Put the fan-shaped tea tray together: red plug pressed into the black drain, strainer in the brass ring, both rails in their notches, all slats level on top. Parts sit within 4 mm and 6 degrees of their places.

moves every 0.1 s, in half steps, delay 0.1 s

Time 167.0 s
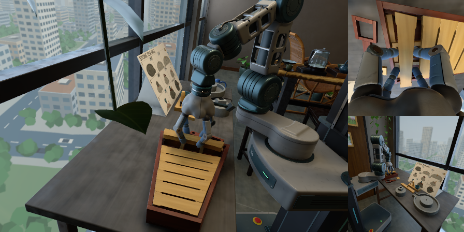C528 R525602400500600500413500451057t500462657i538500657m500538657r462500657e578496428

R500500500
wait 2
R502502501493500502500
R504506501486500503500
R505512504483500505500
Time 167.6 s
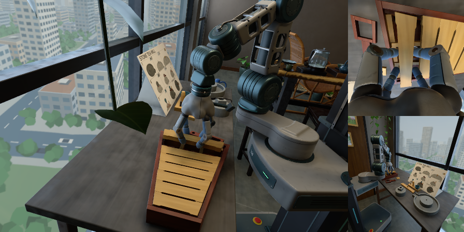C528 R525602400499600497413498451057t500462657i538500657m500538657r462500657e580496429

R503516503486500503500
R501518503490500503500
R501518503
R502514501
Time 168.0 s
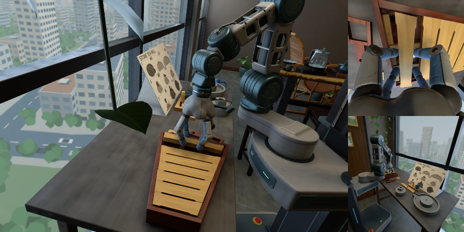C528 R526606400497599488413491452057t500462657i538500657m500538657r462500657e580496430

R500508500t500505499i491499498m501492498r508499498
Rt500502499i497500499m500497499r503500499
Rt500499500i501500500m500501500r499500500
R498502499t500497500i503500500m500503500r497500500
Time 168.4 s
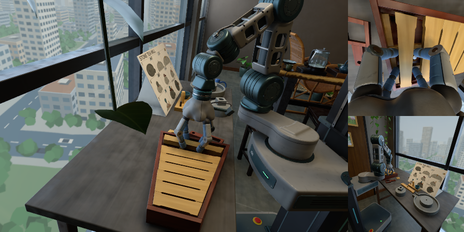C528 R526607400496599488413491452058t500462657i539500657m500538657r461500657e579496430

Rt500497500m500503500r497500500
hold
hold
hold
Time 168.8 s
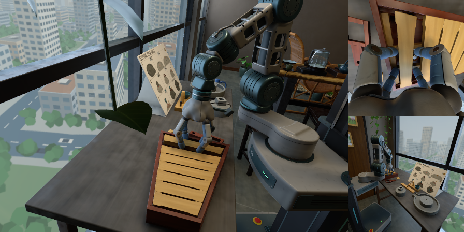C528 R526608400496599488413491452064t500459657i541500658m500541657r458500657e579496430

R501496503486500503500
R501492503472500507500i501500500
R501492496476498506500
R497498484488496504500t500499500m500501500
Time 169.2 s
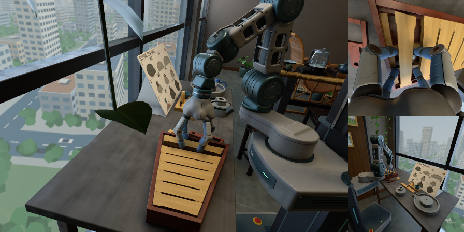C528 R526606400493597477413483454064t500458657i542500658m500542657r458500657e582496432

R494502476496494501500i501500500r499500500e490504503
R495500479498494499500e489506502
R498500487500494500500
R497500490
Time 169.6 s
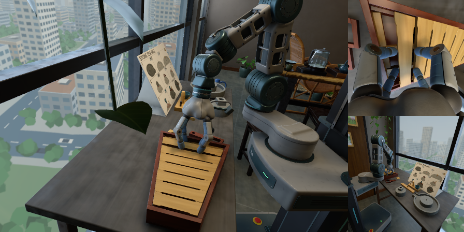C528 R525606396494596473415481450066t500458657i542500658m500542657r457500657e580497432

R498500495
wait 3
Rt500500501
Rr501500501
hold
hold
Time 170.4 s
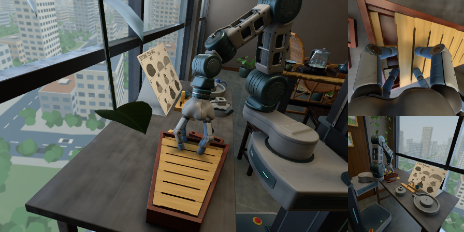C528 R525606395494596474416481449066t500458658i543500658m500542657r457500658e579497432

R500494500t500499500
R500486500t500506500i494500500m500495501
R500470500507500498500t500513500i488500500m500489501
R499460502516502497500i488500500
R499470519524510494500t500513500i488500500m500487500
